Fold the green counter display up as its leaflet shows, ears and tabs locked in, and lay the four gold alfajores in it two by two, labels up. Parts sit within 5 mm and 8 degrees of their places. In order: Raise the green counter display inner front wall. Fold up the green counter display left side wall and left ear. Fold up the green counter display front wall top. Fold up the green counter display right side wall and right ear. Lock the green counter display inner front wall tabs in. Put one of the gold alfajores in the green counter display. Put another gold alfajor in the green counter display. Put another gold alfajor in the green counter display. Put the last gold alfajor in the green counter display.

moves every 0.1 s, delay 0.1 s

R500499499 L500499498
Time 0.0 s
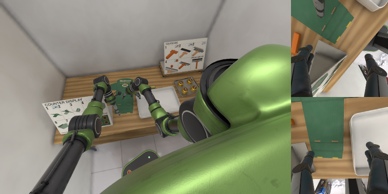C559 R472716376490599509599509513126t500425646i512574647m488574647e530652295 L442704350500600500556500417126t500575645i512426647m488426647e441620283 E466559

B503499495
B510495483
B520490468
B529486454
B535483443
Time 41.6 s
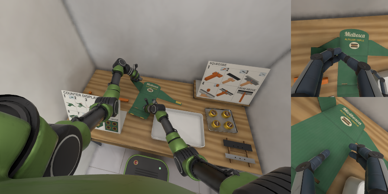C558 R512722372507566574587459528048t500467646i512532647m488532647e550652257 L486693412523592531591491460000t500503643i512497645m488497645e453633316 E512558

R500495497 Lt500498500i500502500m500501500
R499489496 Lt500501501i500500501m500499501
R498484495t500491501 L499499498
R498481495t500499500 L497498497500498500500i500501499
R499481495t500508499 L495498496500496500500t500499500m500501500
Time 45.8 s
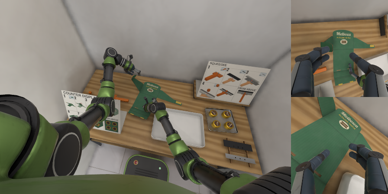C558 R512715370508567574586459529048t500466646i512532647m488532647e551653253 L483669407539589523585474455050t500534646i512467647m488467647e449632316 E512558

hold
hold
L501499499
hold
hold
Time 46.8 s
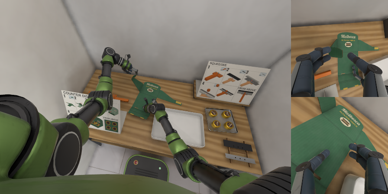C558 R512722371509567574587459528048t500466646i512532647m488532647e550652256 L475676415535590526587479456040t500528644i512471646m488471646e446626322 E512558

L483532508t500500501i500502501m500502501
L496531501502499503500t500499500i500501500m500501500
L504529498t500499500i500502500m500502500
Rt500496501 L509526496t500497499i500502499m500503499
Rt500495501 L511523495t500498500i500503500m500504500
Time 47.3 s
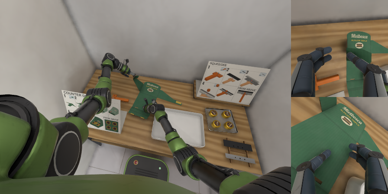C558 R512723372508567574587459527044t500470645i512532647m488532647e550652258 L471687418531590530589484457037t500527645i512473646m488473646e445625324 E512558

L514519493t500497501i500504500m500504500
Rt500494501 L515511493m500504501
L516505492t500497501i500504501m500504501
Rt500493501 L517502491t500496500i500504500m500505500
L518501491t500498500i500505500m500506500
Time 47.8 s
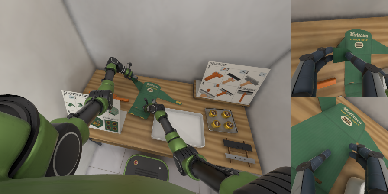C558 R512723372508567574587460527045t500469645i512532647m488532647e550652258 L477693415530591530589484457027t500522645i512478647m488479647e448628321 E512558

Rt500492501 L517500492t500501500i500505500m500506500
R502505498 L512500494i500505500m500506500
Rt500492502 Li500505500m500506500
Rt500492502 Li500505500m500506500
Li500505500m500506500
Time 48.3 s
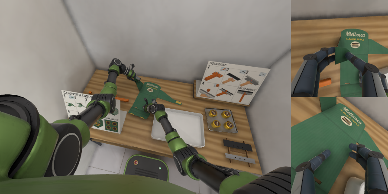C558 R511723372508567574587460527046t500469645i512532647m488532647e550652258 L482694413530591530589485457021t500524646i512484647m488487647e450630319 E512558

Rt500491502 Li500505500m500501499
Li500506500
Li500506500
Rt500490501 Lt500496499i500502499m500504499
Lt500490497i500505497m500509498
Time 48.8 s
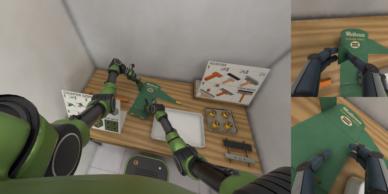C558 R512723372508567574587460527046t500469645i512532647m488532647e550652258 L482694413530591530589484457017t500524646i512490647m488489646e450630319 E512558

Rt500489501 Lt500484494i500508495m500512495
Li500509495m500510496
Lt500491497i500509497m500509497
Lt500494498
Rt500489501 Li500507498m500508497
L500499500t500492497i500507497m500508496
Lm500508496
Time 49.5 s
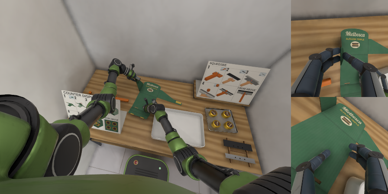C558 R512723372508567574587459527047t500468645i512532647m488532647e550652258 L482694413530591530589484457002t500515643i512495645m488497645e450630319 E512558

Rt500488502
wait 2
L511498496501498504500t500496499i500504499m500504498
Rt500488501 L524498491502496508500t500500499i500501500m500501500
L541500483503494513500t500501500i500498500m500498500
Rt500487501 L553505479505493516500t500503500i500497500m500497500
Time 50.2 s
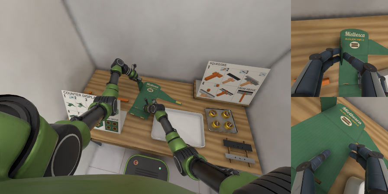C558 R512723372508567574587459527047t500468646i512532647m488532647e550652258 L488693411523592532591492459004t500516643i512495645m488496645e454634315 E512558

L559513476506492519500t500503500i500495500m500496500
L560520476507491520500t500504500i500495500m500497500
L556527477507491521500t500503500m500497500
L550533480508491520500
L540535483507493517500
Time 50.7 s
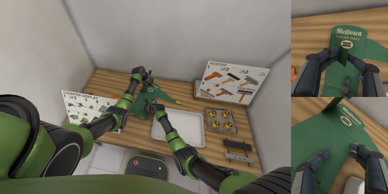C558 R511722372508567574587459527047t500467646i512532647m488532647e549652258 L508701403495592540594519470014t500521643i512489645m488491645e466640305 E512558

L531533487506494514500
L523530490506495512500m500501499
L518528492505496511500t500499500m500502499
L515526494504496510500m500503499
L512524495504497508500t500498499m500504498
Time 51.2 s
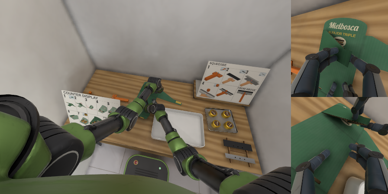C558 R512722372508567574587459527047t500467646i512532647m488532647e549652258 L520715398471584546589541481018t500523644i512489645m488487646e479637304 E512558

Rt500487501 L509516496t500497499m500506498
L504509497501499502500t500496499m500508498
Lm500510497
Lt500500501i500498501m500503499
Lt500498500i500501500m500504498
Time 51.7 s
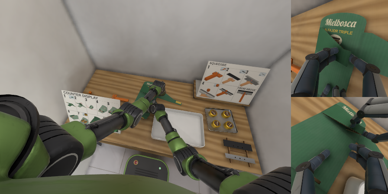C558 R512722372508567574587459527047t500467646i512532647m488532647e549652258 L522719398466581548587547483020t500523644i512489645m488485647e483634306 E512558

L499498500500500498500t500498500i500500501m500504499
L494488502498501495500t500498500m500503499
L487476504497503491500t500499500i500499500
L477462508494505485500t500501500i500499500m500502499
L467453512493507481500i500498500
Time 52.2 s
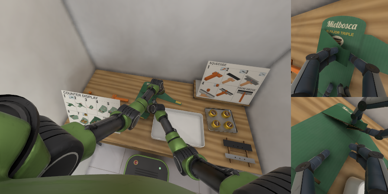C558 R511722372508567574587460527048t500466646i512532647m488532647e549652258 L519715398472584546589541481020t500524645i512488646m488485646e479636304 E512558

Rt500488501 L457450516492509479500i500499501m500501500
L450454519492510478500t500498499i500501500m500501500
L445463521493510478500t500493499i500505499m500505499
Rt500488501 L444471522494509479500t500488497i500509497m500509497
L450480520496507482500t500487496i500510496m500510496
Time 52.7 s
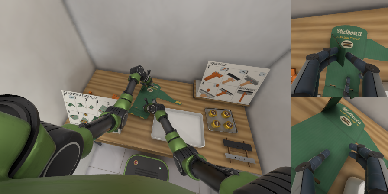C558 R512722372508567574587460527048t500467645i512532647m488532647e549652258 L500696406507592537593507465012t500519644i512491645m488489645e462639307 E512558

L458487516497505486500i500507497
Rt500488501 L467492513497504490500t500493498i500507498m500508498
R500505497 L475495510498503492500i500507498
R501501497 L484496506t500494498i500508497m500506499
R501495497 L491498502t500492498i500508497
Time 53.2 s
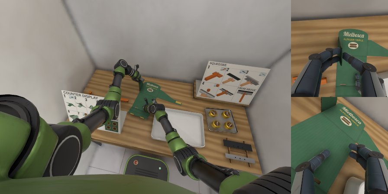C558 R512722372508567574587459527048t500466645i512532647m488532647e550652257 L487693411523591533591491460002t500514643i512495645m488495644e454635313 E512558

R500489497 L494498500499499499500t500492497i500509496m500505498
R500485497t500492501 L494498498499497500500
R500486498t500499500 L492499496500496499500t500491497i500509496m500506498
Rt500508499 L491500495500495499500
Rt500510499 L491500495500495499500
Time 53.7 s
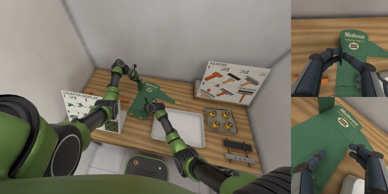C558 R512718371509567574587459527056t500458646i512532647m488532647e550653255 L484693410524591533592490463002t500514643i512495645m488495645e452636312 E512558

Rt500508499 L491500496500495499500
L491501496500495500500
Rt500502500 L491500497500495500500i500510496m500507498
L491500496500495499500
L491500496500495499500
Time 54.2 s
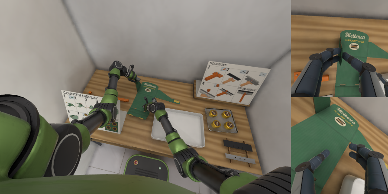C558 R512718371509567574587459527048t500466645i512532647m488532647e550653255 L480693410522591534595489469001t500514643i512496645m488495645e451638309 E512558

L491500496500496499500t500490496i500511495m500508496
L491500496500496499500
hold
L497500498500498500500
hold
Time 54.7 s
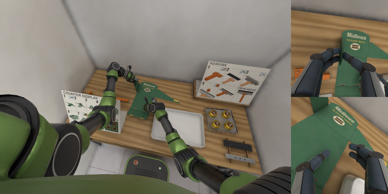C558 R512718371509567574587459527048t500467646i512532647m488532647e550653255 L477693409522591535596487475001t500514643i512496645m488495645e450640307 E512558

hold
L501499498
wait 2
R500494498 L501498499500501500500t500495498i500505497m500504498
R500488497 L502497500500503500500t500499500i500501500m500501500
R500480496 L502496500500504501500t500502500i500499500m500499500
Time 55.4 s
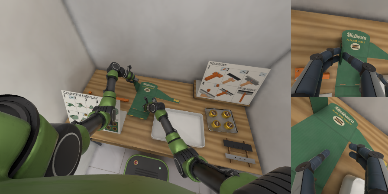C558 R512716371509567574587459527048t500467646i512532647m488532647e550653255 L477693409522591535596487474002t500515644i512496645m488495645e450639307 E512558

R499474494 L503495500500504501500t500503500i500497500m500497500
R497469490500498499500 L503495499501504501500t500504500i500496500m500496500
R495468484500496498500 L503495500501504501500t500509500i500487500m500487500
R492476475500490496500t500504499i500497499m500497499 L502495500501504501500t500517501i500481500m500482501
R488485467499485493500t500502500i500498500m500499500 L503493500500504501500t500508501i500488500m500491501
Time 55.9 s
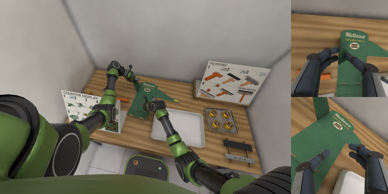C558 R510705366507567574585457531047t500467645i512531647m488531647e552654250 L478692409522591534594489468024t500525644i512484646m488484646e450638309 E512558

R486494461499482492500t500504500i500497500m500497500 L504488498501502503500t500510501i500488501m500489501
R484497460499481491500t500500501i500500501m500500501 L505480497501500505500t500506501i500492501m500491501
R483500459500481491500 L506470493501498507500m500491500
R482503460500482492500t500499500i500501500m500501500 L506464485500498510500t500504500i500494500m500493500
R480506461500484492500 L505472466497499515500t500501500
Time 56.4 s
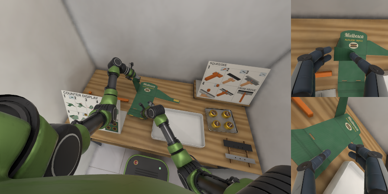C558 R503704350496567574567448552044t500469646i512530647m488530647e554656240 L479683408516592535595496468048t500535646i512471647m488470647e452639307 E512558

R479508462500486493500 L504489446493501521500t500498500
R478511464501488494500 L505513438491502526500t500497500
R477514468502490495500t500501500i500499500m500499500 L508534441490504529500
R479519474502492496500 L512553455491505528500
R481523482501494497500 L515565472492505526500
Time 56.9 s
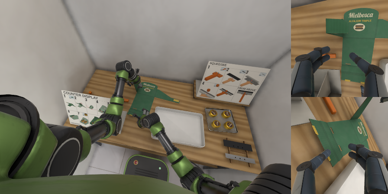C558 R494708338490567573554442561043t500469646i512530647m488530647e556656235 L481686388487596526591522464048t500534646i512468647m488468647e457645297 E512558

R485525490500497498500 L516569491494505520500
R488525496 L515566506495505514500
R491521499 L512557511496504508500
R493516499 L508547509498503504500
R496509498 L504538504
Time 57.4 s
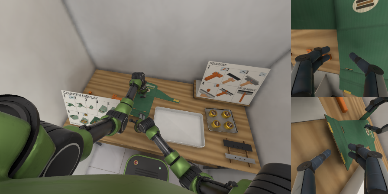C558 R488719334489567573550440562042t500470646i512529647m488529647e555656236 L486715386465592519581539456048t500533645i512468647m488468647e466641302 E512558

L502530501
R500501498 L501519499
hold
L500504499
hold
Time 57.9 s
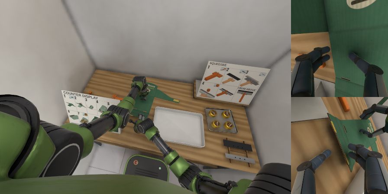C558 R488720335489567573550440562042t500470646i512529647m488529647e554656237 L487723388466592520580539455045t500531645i512468647m488468647e467639306 E512558

Lt500503501
Lt500504501
Lt500505501
hold
R499500501 Lt500506502
hold
Lt500507502
R500499500
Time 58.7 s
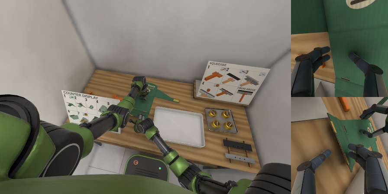C558 R488720335489567573550440563042t500470646i512529647m488529647e554656238 L487723388466592519580539455045t500531645i512468647m488468647e467639306 E512558

Lt500507502
Lt500508502
hold
R501502504499499500500t500502500i500498500m500498500 Lt500509501
R501505511498499500500t500510497i500492498m500492498
R501507515491495503500t500505500i500493500m500493500 Lt500509501
R500508515479490506500t500504500i500496500 Lt500509501
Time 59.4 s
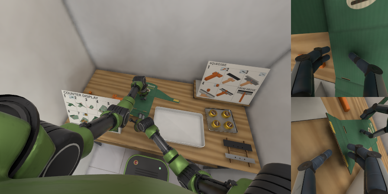C558 R488721338487569571549443565030t500476644i512524646m488524646e552656241 L487723388466592519580539455046t500532645i512468647m488468647e467639306 E512558

R499507512470485509500t500502501i500497501m500497501
R498506509467483511500t500504500i500496500m500502500 Lt500510501
R499507507467483511500t500504500i500495500
R501508506469484510500t500503499i500498499m500496499
R501507505475487508500t500505498i500498499m500493499 Lt500510501
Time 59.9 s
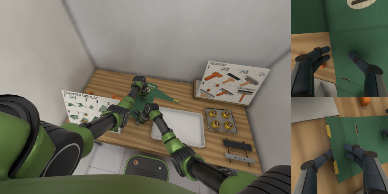C558 R487725341467587535539478590027t500478646i512519646m488524645e547652257 L487723388466592520580539455047t500532645i512468647m488468647e467639306 E512558

Rt500506498i500498499
R499501499495498502500t500506498 Lt500511501
R497495496505503499500t500503499i500500501m500502502
R497490498512506496500i500502501
R498488502516508495500t500501500i500504501m500502502
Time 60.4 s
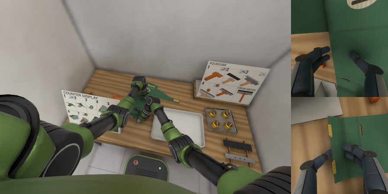C558 R487724341462589525534489593027t500477645i512518646m488523645e545648266 L487723388466592519580539455047t500532645i512468647m488468647e467639306 E512558

R500492507514507496500t500498500i500505500 Lt500512502
R501499510506503499500t500497500i500505500
R503505509498499502500
R503509506491496503500
R503510502488494504500 Lt500511501
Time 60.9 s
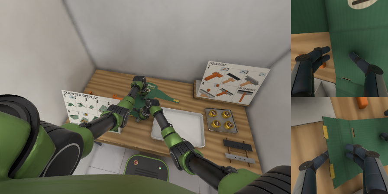C558 R488723344465588534538480590033t500474645i512524646m488524646e546650263 L487722388466592520580539455048t500533646i512468647m488468647e467639306 E512558

R503512500486493504500
R503512499487493504500t500505499i500497500m500499501
R503510499490495503500t500515495i500490497m500492499
R503509499492497502500t500525491i500483495m500485497
R503507500494498502500t500527489i500483494m500483496
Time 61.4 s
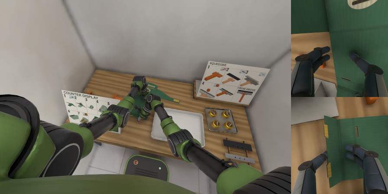C558 R488725345459590517531496595023t500479644i512515644m488522644e543643277 L487722388466592520580539455047t500533646i512468647m488468647e467639306 E512558

R503507500i500488496m500482496 Lt500512501
R503507500t500517494i500492498m500484497
R503505502497500500500i500495499m500490499
R503504502497499500500t500515494i500496499m500491499
R503505503497499501500
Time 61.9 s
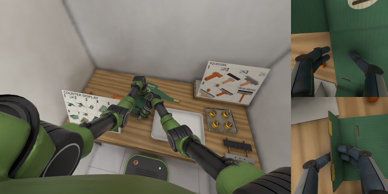C558 R488726346458590513529500596001t500488641i512503641m488509641e542640281 L487722388466592520580539455048t500533646i512468647m488468647e467639307 E512558

R503505503497499501500t500516493i500495499m500491499
R503505503t500517493
R503505503498500500500
hold
R503505502t500518492i500495498m500492498
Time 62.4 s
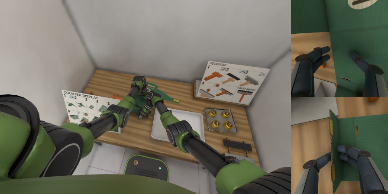C558 R489726347456590510527503596000t500488642i512502641m488505641e542637286 L487722389466592520580539455048t500533646i512468647m488468647e467639307 E512558

hold
hold
hold
hold
hold
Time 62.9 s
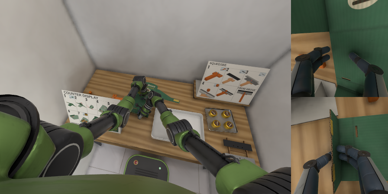C558 R489726347456590509527503596000t500488642i512502641m488505641e542637286 L487722389466592520580539455048t500533646i512468647m488468647e467639307 E512558

R503505502501501499500
R503504504502502499500
R503503505
R503503506502503499500
R503503506502502499500 L499505497499499500500
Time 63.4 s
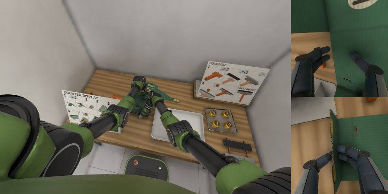C558 R489725348457590511528502596000t500488642i512502641m488504641e542638285 L487722389466592520581539456048t500534646i512468647m488468647e467639307 E512558

R502502504t500516493i500497499m500496499 L499505497499499499500
R501498503503501499500t500513495i500500501m500499500 L498505497499498498500
R501492502504502499500t500508497i500501501 L498505497500497498500
R502487505505502501500t500503499i500499500m500499500 L497505496500497498500t500509501
R504485508505503504500t500499500i500500499m500500499 L498506496500497498500
